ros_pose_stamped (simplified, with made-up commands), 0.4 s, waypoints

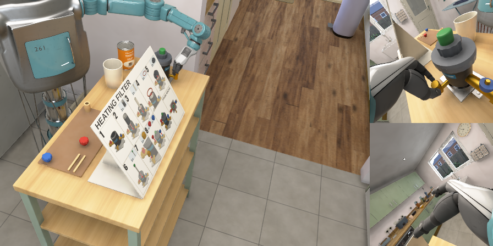R 416 -378 525, 66 75 -6, 75 -65 14, 96, tips 15 -12 123, 21 106 124, 4 106 125. L 444 473 79, -20 -9 -98, -44 90 1, 13, tips 15 -25 125, 16 -64 125, 6 -44 72. Base. Camera 1568 -367 1126, -55 45 -70, 57 82 8
right_pose: {position: {x: 0.4159, y: -0.3783, z: 0.5252}, orientation: {x: -0.639, y: -0.347, z: -0.644, w: 0.238}}
right_gripper: {position: 0.0960}
right_thumb: {thumb_x: 0.0150, thumb_y: -0.0120, thumb_z: 0.1231}
right_index: {index_x: 0.0212, index_y: 0.1056, index_z: 0.1242}
right_middle: {middle_x: 0.0040, middle_y: 0.1063, middle_z: 0.1253}
left_pose: {position: {x: 0.4437, y: 0.4733, z: 0.0794}, orientation: {x: 0.227, y: -0.967, z: 0.020, w: 0.110}}
left_gripper: {position: 0.0134}
left_thumb: {thumb_x: 0.0152, thumb_y: -0.0254, thumb_z: 0.1250}
left_index: {index_x: 0.0155, index_y: -0.0640, index_z: 0.1254}
left_middle: {middle_x: 0.0060, middle_y: -0.0436, middle_z: 0.0716}
base: {forward: 0.0000, left: 0.0000, turn_left: 0.000}

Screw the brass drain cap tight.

right_pose: {position: {x: 0.4149, y: -0.3783, z: 0.5258}, orientation: {x: -0.638, y: -0.347, z: -0.644, w: 0.238}}
left_pose: {position: {x: 0.4423, y: 0.4752, z: 0.0799}, orientation: {x: 0.600, y: -0.792, z: 0.066, w: 0.092}}
left_gripper: {position: 0.0164}
left_thumb: {thumb_x: 0.0154, thumb_y: -0.0255, thumb_z: 0.1243}
left_index: {index_x: 0.0157, index_y: -0.0662, index_z: 0.1254}
left_middle: {middle_x: 0.0060, middle_y: -0.0437, middle_z: 0.0733}
